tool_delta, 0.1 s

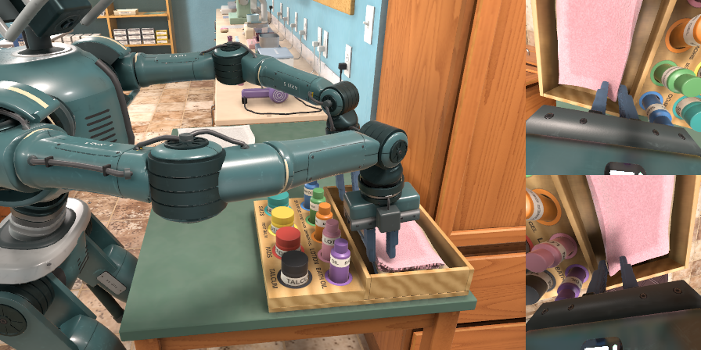R 195 452 595, 12 99 7, 99 -13 9, 23. L 178 453 803, 15 99 -9, -99 14 -10, 19. Base. Camera 522, -1 45 89, 100 2 0

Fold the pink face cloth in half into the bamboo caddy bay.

R500500500500500500501 L500500500500500500504 B500500500
